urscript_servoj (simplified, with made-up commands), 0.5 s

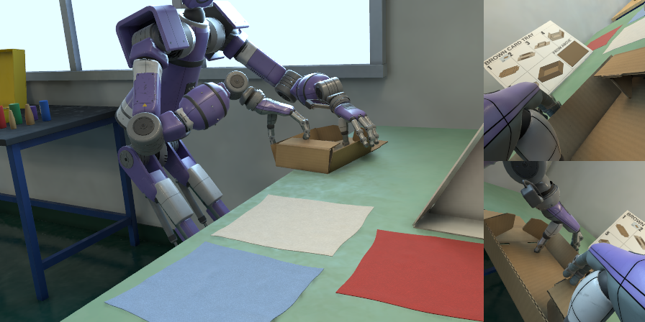R joints 45 40 -37 134 17 -73 36, 456 -94 872, 22 8 -97, 91 34 23, 83, tips 16 -4 124, 21 98 126, 5 92 125, -13 99 122. L joints 70 24 -52 86 36 -41 11, 625 0 835, 28 -20 -94, -75 56 -34, 96, tips 14 11 123, 21 -106 124, 4 -107 125, -13 -107 122. Torso joints 409. Base. Camera 1123 -1445 1228, -51 82 -27, 86 51 -8
right: servoj([0.7831, 0.6937, -0.6503, 2.3322, 0.2893, -1.2727, 0.6318])
right: rq_move(33)
right: set_thumb([0.016, -0.004, 0.124])
right: set_index([0.021, 0.098, 0.126])
right: set_middle([0.005, 0.092, 0.125])
right: set_ring([-0.013, 0.099, 0.122])
left: servoj([1.2251, 0.4109, -0.9092, 1.4967, 0.6303, -0.7157, 0.1969])
left: rq_move(0)
left: set_thumb([0.014, 0.011, 0.123])
left: set_index([0.021, -0.106, 0.124])
left: set_middle([0.004, -0.107, 0.125])
left: set_ring([-0.013, -0.107, 0.122])
set_torso([0.409])
set_base([0.000, 0.000, 0.0000])

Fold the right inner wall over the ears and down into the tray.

right: servoj([0.8233, 0.5873, -0.6711, 2.2385, 0.1729, -1.3521, 0.6853])
right: rq_move(44)
right: set_thumb([0.015, -0.004, 0.124])
right: set_middle([0.003, 0.101, 0.127])
left: servoj([1.2096, 0.4055, -0.9089, 1.4809, 0.6193, -0.6830, 0.1963])
left: set_thumb([0.021, 0.010, 0.123])
